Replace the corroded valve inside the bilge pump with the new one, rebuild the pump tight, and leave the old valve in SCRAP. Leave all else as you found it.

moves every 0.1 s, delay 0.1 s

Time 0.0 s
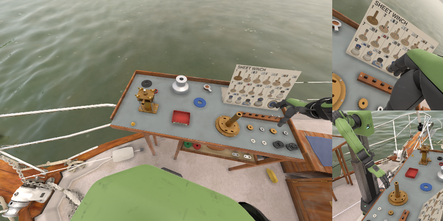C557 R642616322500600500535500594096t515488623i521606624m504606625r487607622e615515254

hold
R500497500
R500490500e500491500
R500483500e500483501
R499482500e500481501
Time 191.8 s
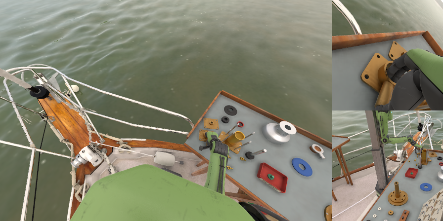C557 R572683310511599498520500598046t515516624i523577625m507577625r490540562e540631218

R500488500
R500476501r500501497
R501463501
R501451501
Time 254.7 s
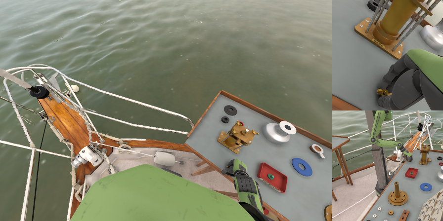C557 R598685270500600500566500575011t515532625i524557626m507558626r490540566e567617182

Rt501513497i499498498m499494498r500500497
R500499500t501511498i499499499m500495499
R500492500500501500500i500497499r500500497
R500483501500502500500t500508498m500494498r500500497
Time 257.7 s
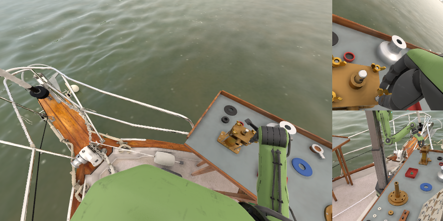C557 R615637297500600500593500537008t515533625i524556625m506557625r490543556e584620221

R500510500500498500500
R500507500500498500500
R500506501
R500506501500499500500
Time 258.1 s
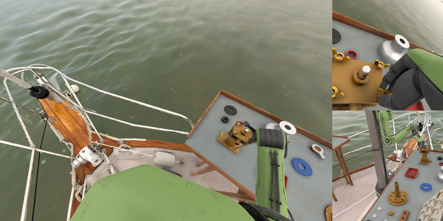C557 R615641297500600500592500540008t515533625i524556625m506557625r490543556e583621219

R499504500t499510497
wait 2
Rt499507498i499497499m500494498
Rt500503499i500499499m500498499
Rt500499500i500501500m500501500
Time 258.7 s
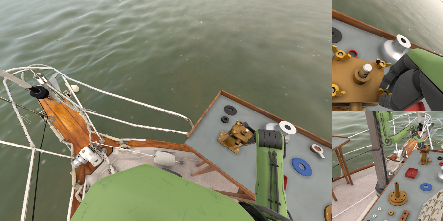C557 R615642297500600500591500540009t515533625i524557625m506558625r490543556e583621218

Rt500498500i500502500m500502500
Rt500497500i500503500m500503500
Rt500496500i500504500m500504500
Rt500491500i500512500m500511500r500498504
Rt500493500i500510500m500511500r500497506
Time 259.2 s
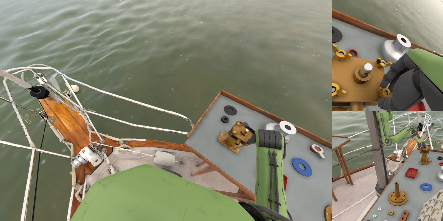C557 R614642297500600500591500540017t515530625i524561625m506562625r490543556e583621218

Rm500507500r500498508
hold
Rm500499500r500500504
hold
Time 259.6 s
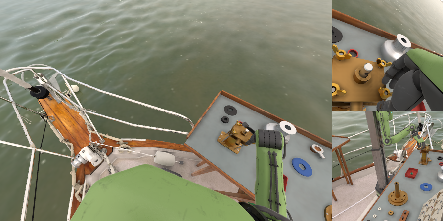C557 R614642297500600500591500540032t515524625i524570625m506571625r490540564e583621218

R500498501r500500502
R500493500500501500500
R500487500500502499500
R500481499501502498500
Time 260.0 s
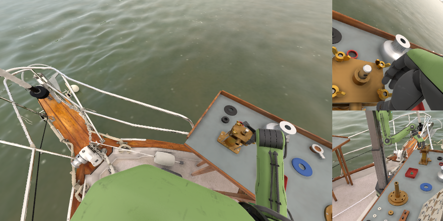C557 R615640297500600500592500539031t515523625i524570625m506570625r490540566e583621219

R501478498503500497500
R502476494503499494500
R503477491503497493500
R503481491502497493500
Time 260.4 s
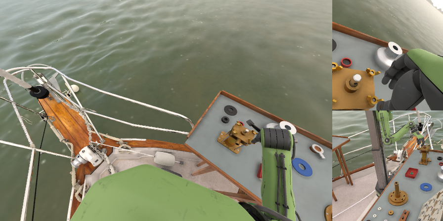C557 R616631296506600504592493540031t515523625i524570625m506570625r490540566e587619218

R503487493502498495500
hold
R500498500
hold
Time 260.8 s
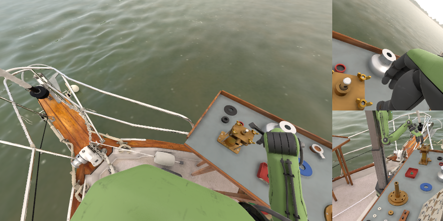C557 R617626294512599506590486541031t515523625i524570625m506570625r490540566e590616214

hold
hold
Rt515506500i501511501m500505502r500500501
Rt539524493i502533497m500523504r500499515
Rt551544477i502554487m500557496r497525547
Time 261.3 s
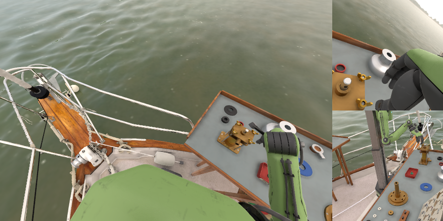C557 R617626294512599506590486541033t523526625i524576626m506573626r490540567e590616214

R500500500t538559461i502558474m499572480r493577547
Rt504561455i500537479m498553479r493598519
Rt486542468i500517486m498525484r496578489
Rt488519485i500507493m499507493r499535482
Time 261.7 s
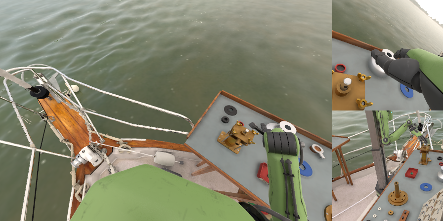C557 R617626294512599506590486541034t568592582i526637604m505645611r483621615e590616214

Rt495502499i497494506m499500499r499512490
Rt499486509i491462524m499457518r500481512
Rt491472514i491430528m500411503r503433515
Rt478459509i495422516m502404467r507404484
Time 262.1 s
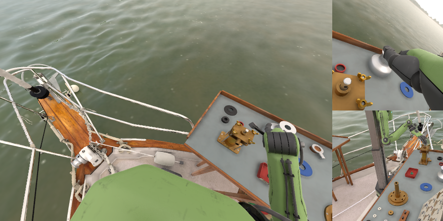C557 R617626294512599506590486541011t556596581i520619617m503625621r483630610e590616214

Rt469456497i499442501m503439453r507424450
Rt475468495i500471496m502480466
Rt487483495i500490497
Rt494494498i500496499m500499494
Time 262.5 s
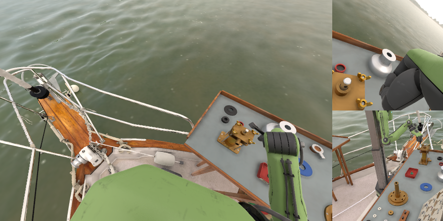C557 R617626293512599506590486541000t527548583i517552626m506544580r490540569e590616214

Rt498499497i500498500m500500495
R501503501500497499500t498498499i500501500r500500499
R502506503501495497500t498498499i500499500
R503510504502492496500
